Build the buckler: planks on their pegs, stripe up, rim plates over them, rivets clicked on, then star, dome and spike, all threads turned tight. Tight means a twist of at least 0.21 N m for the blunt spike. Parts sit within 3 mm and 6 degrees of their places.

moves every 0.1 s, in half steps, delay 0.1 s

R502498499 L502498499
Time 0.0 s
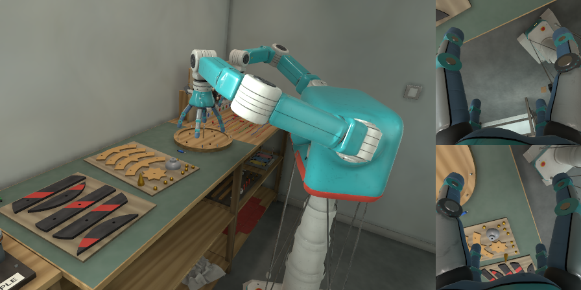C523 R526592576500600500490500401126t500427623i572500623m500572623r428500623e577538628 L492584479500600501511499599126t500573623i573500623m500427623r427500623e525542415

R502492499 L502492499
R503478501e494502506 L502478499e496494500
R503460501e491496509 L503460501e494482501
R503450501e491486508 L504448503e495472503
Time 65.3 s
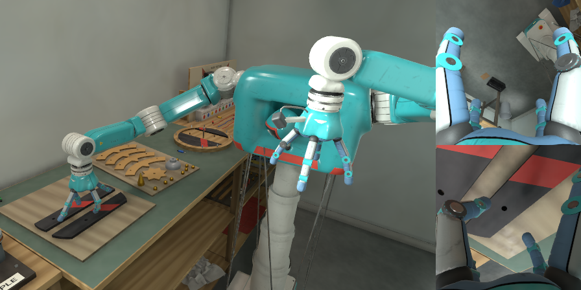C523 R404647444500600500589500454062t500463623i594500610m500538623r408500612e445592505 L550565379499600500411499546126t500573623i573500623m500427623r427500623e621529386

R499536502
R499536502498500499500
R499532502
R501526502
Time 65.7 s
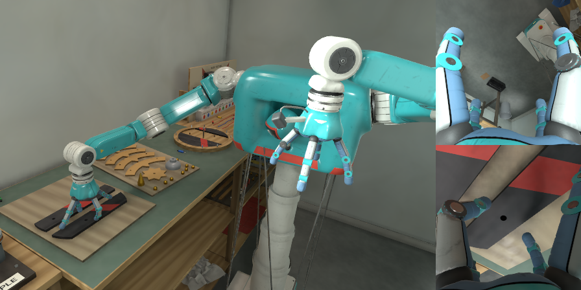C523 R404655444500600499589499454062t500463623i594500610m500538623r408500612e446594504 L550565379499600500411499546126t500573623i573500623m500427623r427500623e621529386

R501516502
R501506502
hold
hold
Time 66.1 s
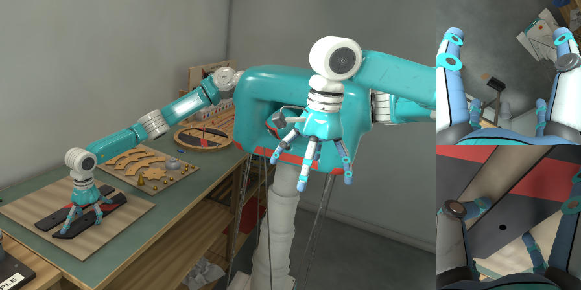C523 R404659445500600499589499454062t500463623i594500610m500538623r408500612e447595503 L550565379499600500411499546126t500573623i573500623m500427623r427500623e621529386

Rm500500501
Rt500504500i502500498m500496501
R500500500t500505500
Rt500505500m500495500
Rt500505500m500495500
Rt500504500m500495500
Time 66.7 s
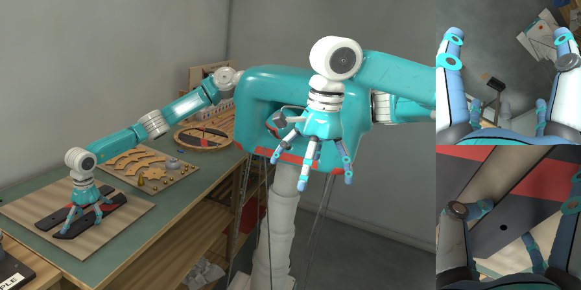C523 R404659444501600499589499454056t500466623i594500611m500536623r408500612e447595503 L550565379499600500411499546126t500573623i573500623m500427623r427500623e621529386

Rt500503499m500496499
Rt500508498i501500499m500488497r498500498
Rt500513495i498500502m500480493r501500500
R501498502t500514495i495500504m500478493r503500502
R501484502t500515495i495500504r504500503
R501464502i495500504r503500502
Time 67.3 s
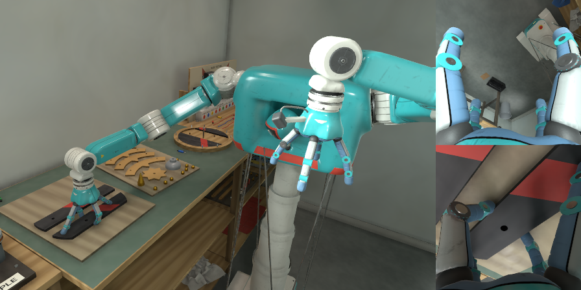C523 R404659444500600499589499454051t500469623i591500613m500534623r411500615e447595503 L550565379499600500411499546126t500573623i573500623m500427623r427500623e621529386

R501432502i495500503e490490514
R503408509502498501500i495500503r502500501
R512404535502492501500
R522414563502488499500t500514495i494500504
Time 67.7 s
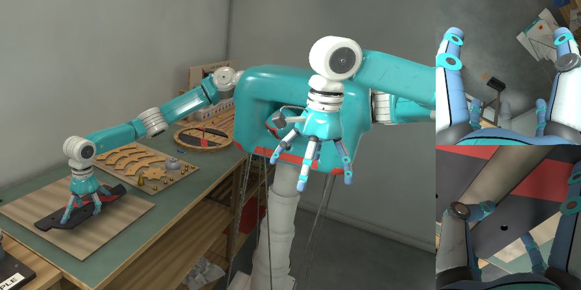C523 R405647445500600500589500454051t500469623i589500615m500534623r414500617e445593506 L550565379499600500411499546126t500573623i573500623m500427623r427500623e621529386

R532446593502482499500
R537474612502476499500
R544492624503474497500e499480640
R546496629501474496500
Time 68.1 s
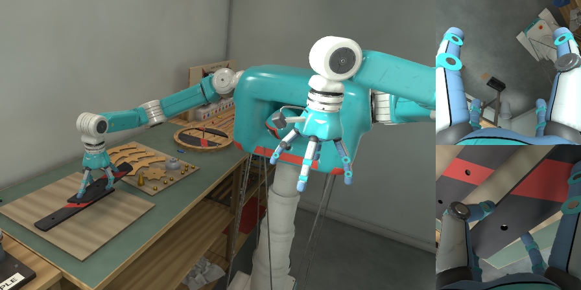C523 R410635464500600501594501466051t500469623i588500615m500534623r415500617e442591528 L550565379499600500411499546126t500573623i573500623m500427623r427500623e621529386

R547496632501472496500
R546496631503472497500
R546498631503472497500e546466623
R546500631503472497500
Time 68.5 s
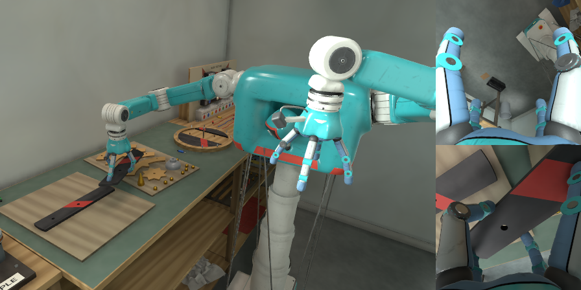C523 R420635492501600502599499485051t500469623i588500615m500534623r415500617e445583558 L550565379499600500411499546126t500573623i573500623m500427623r427500623e620529386

R546500631501472496500
R547498634503472497500
R544498635503474497500e596492596
R543498632503474497500e603496586
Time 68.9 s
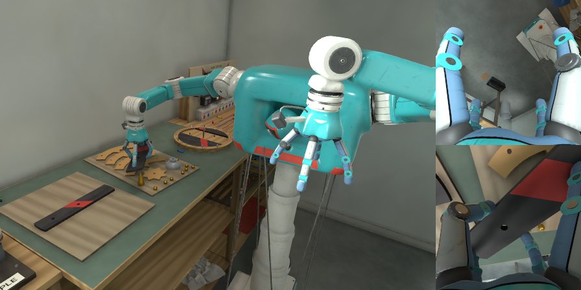C523 R429635520502600503600498506051t500469623i588500615m500534623r415500617e460576583 L550565379499600500411499546126t500573623i573500623m500427623r427500623e620529386

R543500632503474497500e612494578
R543498626503474497500e616512559
R545498620503476497500e621528543
R547498613501476496500e619532528
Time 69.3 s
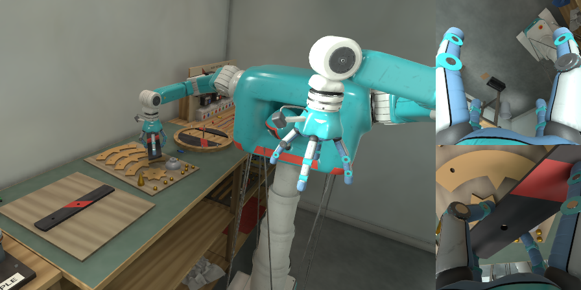C523 R438635548503600505597496525051t500469623i588500615m500534623r415500617e484577599 L550565379499600500411499546126t500573623i573500623m500427623r427500623e621529386

R553498606501476496500e618526519
R561498602503476497500e618520511
R568498605503474497500e620526497
R574498606501474496500e621522487
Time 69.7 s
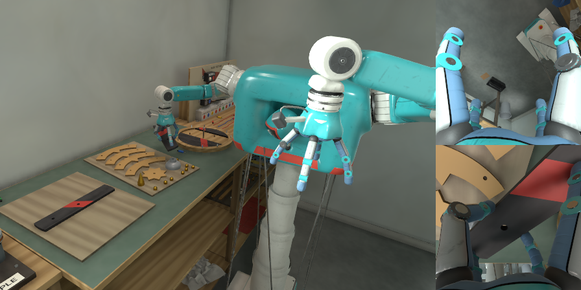C523 R450635571504600506591493541051t500469623i588500615m500534623r415500617e510582604 L550565379499600500411500546126t500573623i573500623m500427623r427500623e621529386

R579498610501474496500e615524474
R581498613501472496500e607516470
R581498611501472496500e593506470
R581498613501472496500e579506468
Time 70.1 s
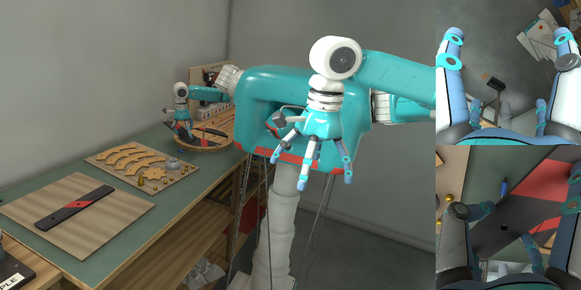C523 R467635595506600507581491558051t500469623i588500615m500534623r415500617e535587599 L550565379499600500411499546126t500573623i573500623m500427623r427500623e621529386

R581498613501472496500e562510467
R581498613501472496500e548506473
R581498613502472494500e534506479
R577498609502474494500e521504486
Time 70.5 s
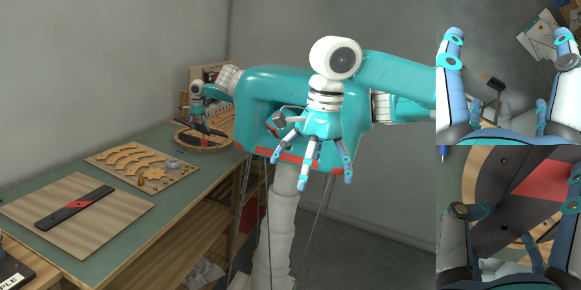C523 R485635619506599509568489573051t500469623i588500615m500534623r415500617e550588593 L550565379499600500411499546126t500573623i573500623m500427623r427500623e621529386

R570502599501476496500e513500491
R560510585502478499500e506502495
R544536562502484499500e493526489
R524560537501490498500e480548483
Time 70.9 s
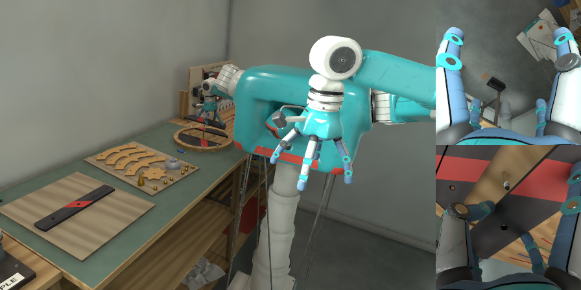C523 R500636641507599510553488584051t500469623i588500615m500534623r415500617e553589591 L550565379499600500411499546126t500573623i573500623m500427623r427500623e621529386

R510560516e477550480
R501542504e486532485
R500518500
R500504500
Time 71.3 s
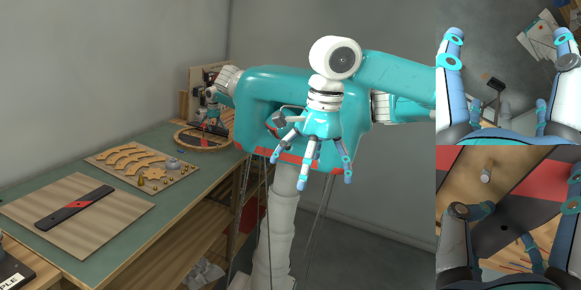C523 R504648645507599510550487586051t500469623i588500615m500534623r415500617e549597588 L550565379499600500411499546126t500573623i573500623m500427623r427500623e621529386

hold
hold
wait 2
R500500500
R500504500
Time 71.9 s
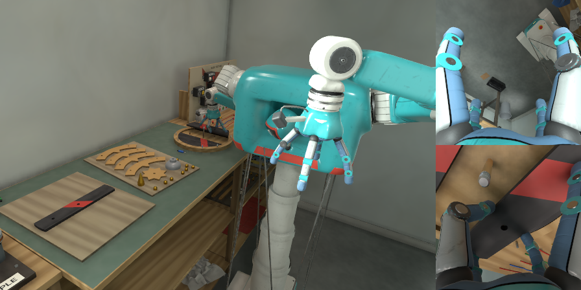C523 R504649645508599511550487586051t500469623i588500615m500534623r415500617e549598587 L550565379499600500411499546126t500573623i573500623m500427623r427500623e621529386

R501508498
R501510498
R499510498500502500500
R498508499
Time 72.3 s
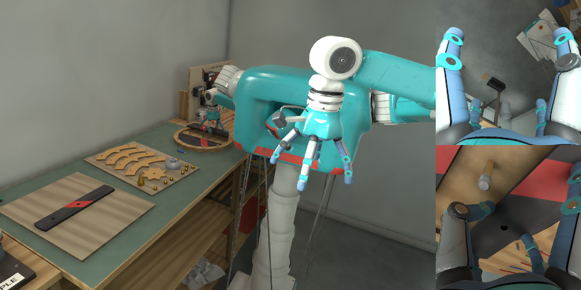C523 R504651645508599511550487586051t500469623i588500615m500534623r415500617e549598587 L550565379499600500411499546126t500573623i573500623m500427623r427500623e621529386

R500508500
R500508500
R500510500
R500510500
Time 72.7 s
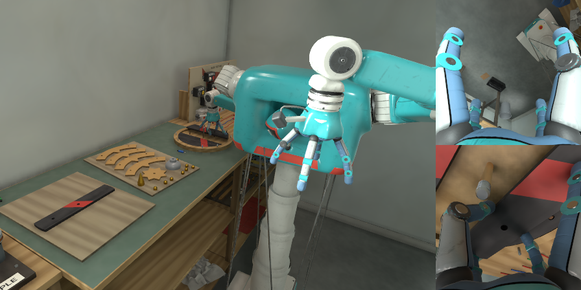C523 R504653645508599511550487585051t500469623i588500615m500534623r415500617e548599587 L550565379499600500411499546126t500573623i573500623m500427623r427500623e621529386

R500510500
R500508500
R500508500499500502500
R500506500
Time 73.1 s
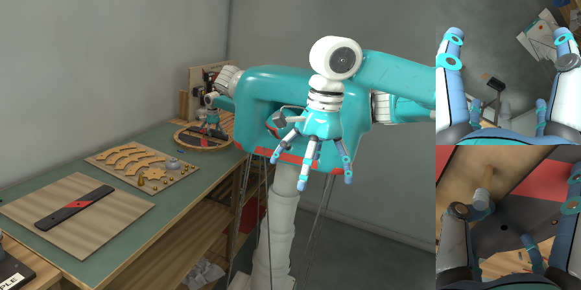C523 R504656645508599511550487585051t500469623i588500615m500534623r415500617e548600586 L550565379499600500411499546126t500573623i573500623m500427623r427500623e621529386

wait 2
Rt500511496i496500503m500483495r502500501
Rt500504499i498500501m500493499r499500500
Rt500499500i499500500m500501500
Rt500498500i499500500m500502500
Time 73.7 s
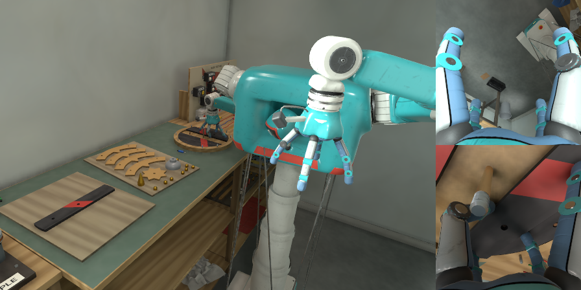C523 R504657645507599510550488585053t500468623i588500615m500534623r415500617e548600586 L550565379499600500411499546126t500573623i573500623m500427623r427500623e621529386

Rt500497500m500503500
Rt500497500i501500500m500503500
Rt500496500i504500497m500501500r494500496
Ri506500495m500501500r495500497
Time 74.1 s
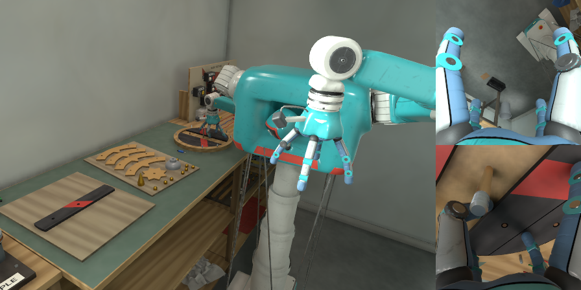C523 R504657645507599510550488585059t500465623i588500615m500537623r416500618e548600586 L550565379499600500411499546126t500573623i573500623m500427623r427500623e621529386

Ri505500496r491500493
R500486500498500501500i504500497r495500496
R500470500495500503500r494500495e501494504
R497442495492498506500i503500497r495500496e503484509
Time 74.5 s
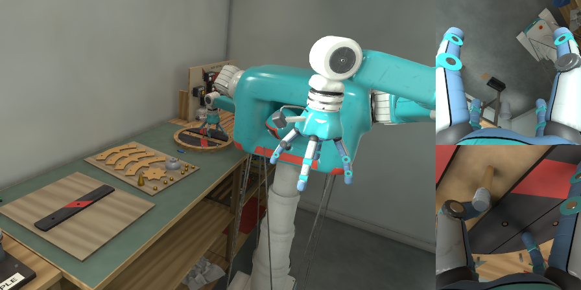C523 R504655645506599509551489586061t500463623i592500612m500537623r408500613e548600586 L550565379499600500411499546126t500573623i573500623m500427623r427500623e621529386

R488422484488496507500i503500497e509476513
R471424460488488507500i503500497e507482511
R451442435490482505500i502500498r499500499e502498501
R437466414495478503500e496512493
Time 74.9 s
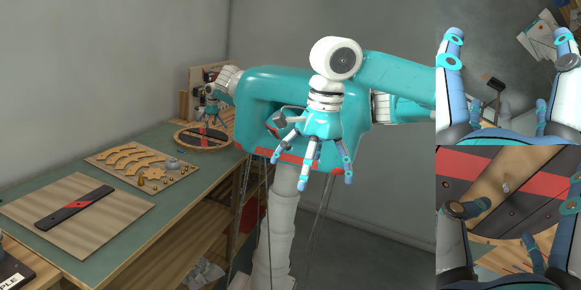C523 R499641639501600502545498589061t500463623i592500612m500538623r404500609e549596588 L550565379499600500411499546126t500573623i573500623m500427623r427500623e621529386

R427488402498474501500e486522491
R423498397498470499500i502500498r499500499e478528491
R422500394500470500500i502500498e466530494
R420500392500470500500e457530497
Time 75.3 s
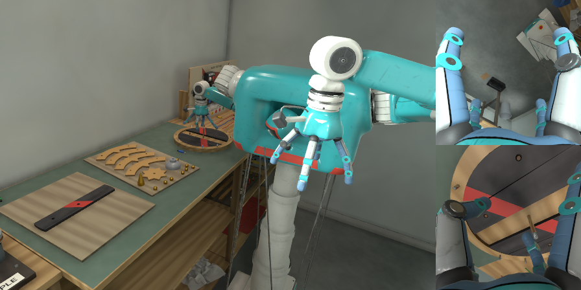C523 R483638618501600500527499596061t500463623i591500613m500538623r405500610e546600587 L550565379499600500411499546126t500573623i573500623m500427623r427500623e621529386

R418498391498470499500
R420498394498470499500e444506518
R422500394500472500500i504500497e441488530
R423498395499472502500e430486531
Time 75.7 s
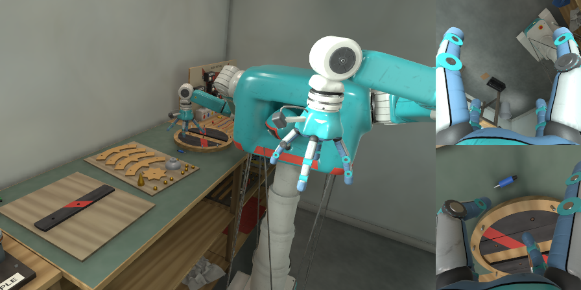C523 R465638594501600501505499600061t500463623i590500614m500538623r405500610e536604588 L550565379499600500411499546126t500573623i573500623m500427623r427500623e621529386

R425498397498472501500e417486527
R430500401498472499500i503500497e410486521
R435498405500474500500i503500497e405484515
R438498403498476501500i503500497e402478512
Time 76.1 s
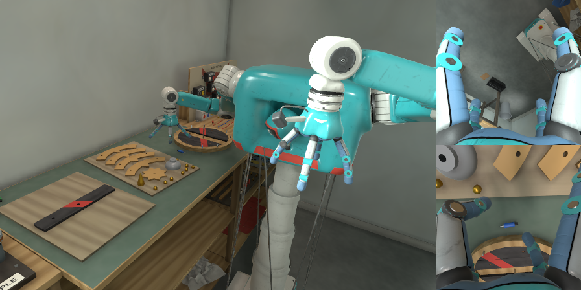C523 R450638572501600501484499599061t500463623i593500611m500538623r405500610e518601594 L550565379499600500411499546126t500573623i573500623m500427623r427500623e621529386

R442498403498476499500i502500498e396472506
R440498396500472500500e387474493
R437498391500472500500e379470480
R437498386498472499500i502500498e377470464
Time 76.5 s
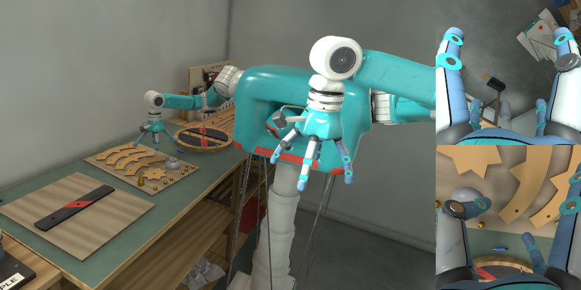C523 R436638550500600501465499594061t500463623i592500612m500538623r405500610e495596595 L550565379499600500411499546126t500573623i573500623m500427623r427500623e621529386

R437498384498470501500i502500498e379466452
R437498386498470501500i502500498
R435498386500472500500
R433496383500472500500
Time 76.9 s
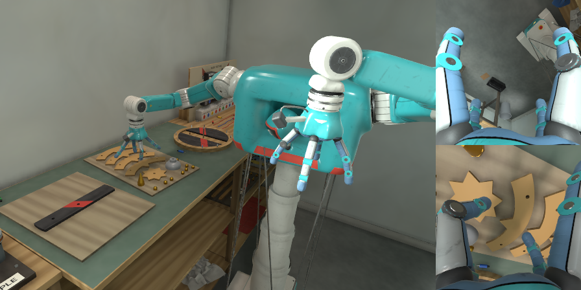C523 R422639525501600500445500584061t500463623i590500614m500538623r405500610e469589585 L550565379499600500411499546126t500573623i573500623m500427623r427500623e621529386

R433496383499470502500i504500497e418502398
R435496386498470501500e431508391
R437496386498470501500e441506386
R435496386498470501500i503500497e448500377
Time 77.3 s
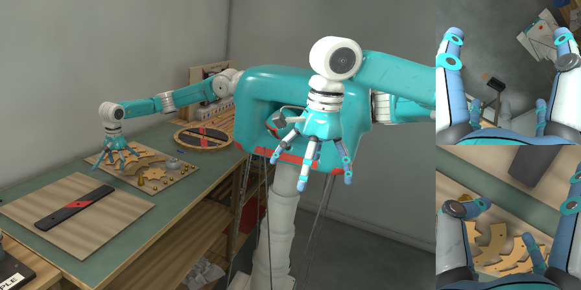C523 R408639500501600501428500570061t500463623i592500612m500538623r405500610e450589562 L550565379499600500411499546126t500573623i573500623m500427623r427500623e621529386

R435496384498470499500i503500497e456496369
R440498394500474500500i503500497e469492375
R448498409499478502500i502500498e481492385
R462514432498484501500
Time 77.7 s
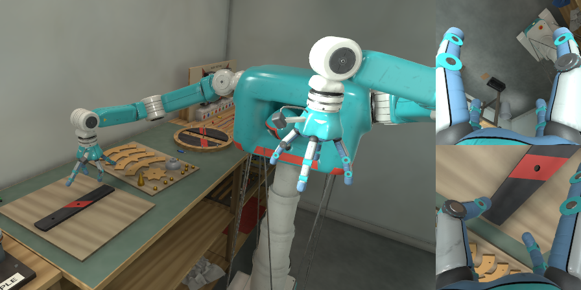C523 R395639476501600501415500553061t500463623i593500612m500538623r405500610e441588535 L550566379499600500411499546126t500573623i573500623m500427623r427500623e621529386

R474534454498488501500
R484540476i502500498
R494534492499498502500i504500496
R500520500
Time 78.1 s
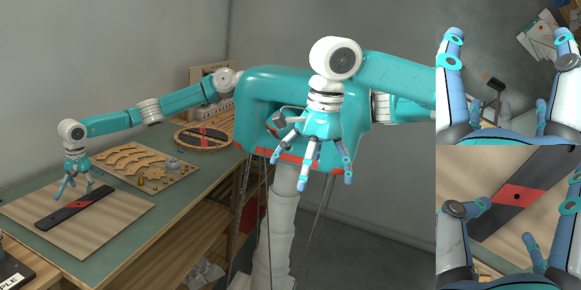C523 R390646467501600500411501546061t500463623i591500613m500538623r405500610e440588519 L550565379499600500411499546126t500573623i573500623m500427623r427500623e621529386

hold
hold
hold
R501512502
R503528505
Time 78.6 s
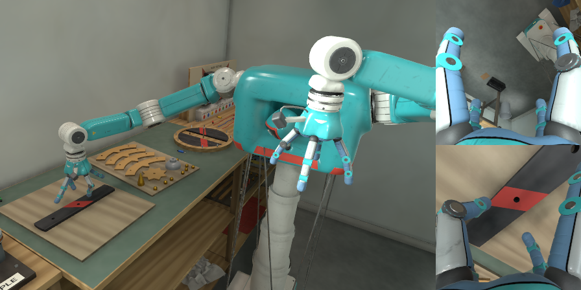C523 R390648467500600500411500546061t500463623i592500612m500538623r405500610e441589519 L550565379499600500411499546126t500573623i573500623m500427623r427500623e621529386

R503540505
R501542504
R501536502
R501526502
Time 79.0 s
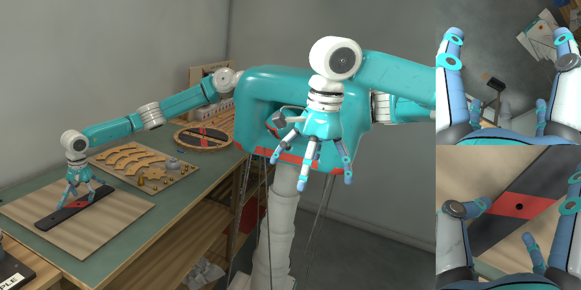C523 R390656468500600500411500546061t500463623i592500612m500538623r405500610e442592517 L550565379499600500411499546126t500573623i573500623m500427623r427500623e621529386

R501512502
hold
hold
Rt500504500m500496500
Rt500505500m500495500
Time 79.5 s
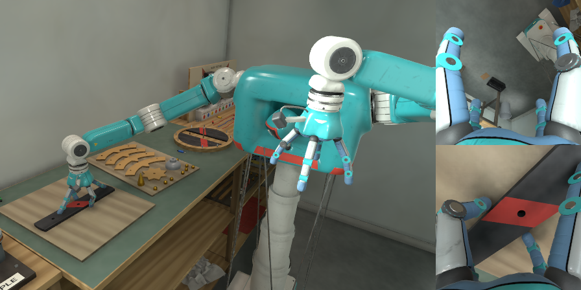C523 R390660468500600500411500546061t500463623i592500612m500538623r405500610e443593516 L550565379499600500411499546126t500573623i573500623m500427623r427500623e621529386

hold
R499500502t500505500m500495500
Rt500502499m500497499
Rt500508498i503500498m500489497r501500500
Rt500513496i499500500m500482494r503500503
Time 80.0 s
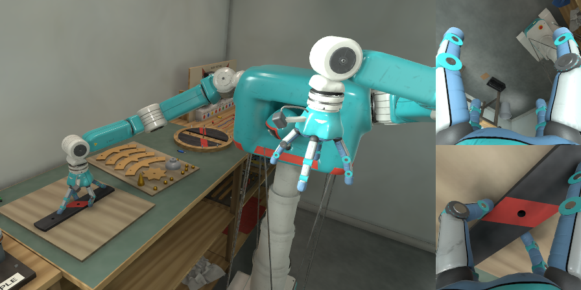C523 R390660468500600500411500546054t500466623i592500612m500534623r405500610e443593516 L550565379499600500411499546126t500573623i573500623m500427623r427500623e621529386

Rt500514495i497500502m500479493r506500504
R501498502t500515495i495500504r506500504
R501484502i494500504r505500504
R501466502t500514496r506500504
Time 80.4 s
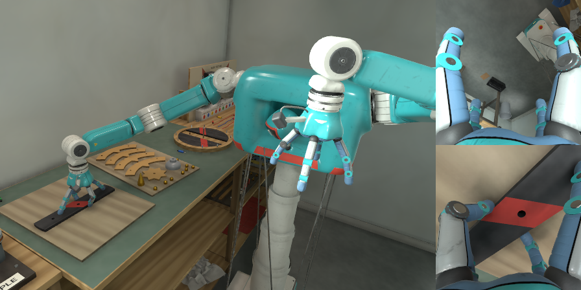C523 R390660468500600500411500546051t500468622i590500614m500533623r411500614e443593516 L550565379499600500411499546126t500573623i573500623m500427623r427500623e621529386

R504436507500502500500i494500504
R513418521500506500500e490486547
R527420548500514500500i494500504r506500504e496492580
R544440576498520499500e505496608
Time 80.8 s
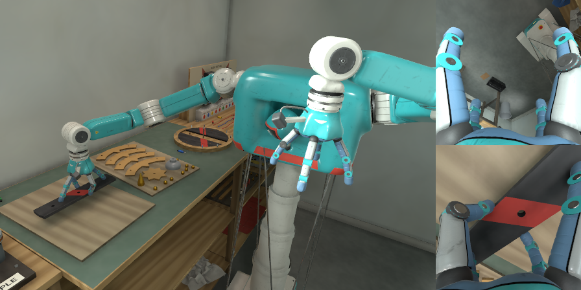C523 R392646471500600500413500549051t500468623i588500616m500533623r413500616e441590522 L550565379499600500411499546126t500573623i573500623m500427623r427500623e621529386

R556466597498524499500e516500624
R563486607498528499500e530500628
R568496613501530498500e542500628
R567496615501532498500r504500503e552496623
